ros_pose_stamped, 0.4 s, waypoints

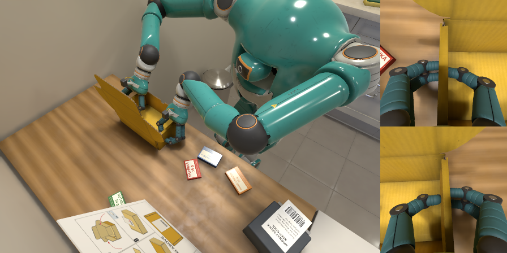R 537 -239 33, 60 15 -78, 27 -96 3, 10, tips 0 -12 126, 12 15 127, -12 15 127. L 482 -41 17, 58 18 -80, 26 -97 -3, 4, tips 0 10 128, 12 -11 130, -12 -11 129. Base. Camera 645 347 655, -34 -49 -80, -83 56 1
right_pose: {position: {x: 0.5371, y: -0.2389, z: 0.0325}, orientation: {x: -0.935, y: -0.136, z: -0.327, w: 0.031}}
right_gripper: {position: 0.0097}
right_thumb: {thumb_x: 0.0000, thumb_y: -0.0122, thumb_z: 0.1257}
right_index: {index_x: 0.0115, index_y: 0.0147, index_z: 0.1274}
right_middle: {middle_x: -0.0115, middle_y: 0.0145, middle_z: 0.1274}
left_pose: {position: {x: 0.4819, y: -0.0411, z: 0.0168}, orientation: {x: -0.940, y: -0.118, z: -0.314, w: 0.055}}
left_gripper: {position: 0.0043}
left_thumb: {thumb_x: 0.0000, thumb_y: 0.0103, thumb_z: 0.1283}
left_index: {index_x: 0.0115, index_y: -0.0114, index_z: 0.1298}
left_middle: {middle_x: -0.0115, middle_y: -0.0108, middle_z: 0.1294}
base: {forward: 0.0000, left: 0.0000, turn_left: 0.000}

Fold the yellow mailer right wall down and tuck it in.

right_pose: {position: {x: 0.5371, y: -0.2398, z: 0.0258}, orientation: {x: -0.938, y: -0.107, z: -0.311, w: 0.113}}
right_gripper: {position: 0.0000}
right_thumb: {thumb_x: 0.0000, thumb_y: -0.0008, thumb_z: 0.1222}
right_index: {index_x: 0.0115, index_y: 0.0002, index_z: 0.1221}
right_middle: {middle_x: -0.0115, middle_y: 0.0036, middle_z: 0.1243}
left_pose: {position: {x: 0.4821, y: -0.0406, z: 0.0098}, orientation: {x: -0.938, y: -0.116, z: -0.322, w: 0.061}}
left_gripper: {position: 0.0000}
left_thumb: {thumb_x: 0.0000, thumb_y: 0.0000, thumb_z: 0.1219}
left_index: {index_x: 0.0115, index_y: -0.0015, index_z: 0.1243}
left_middle: {middle_x: -0.0115, middle_y: -0.0026, middle_z: 0.1256}
base: {forward: 0.0001, left: -0.0001, turn_left: 0.000}
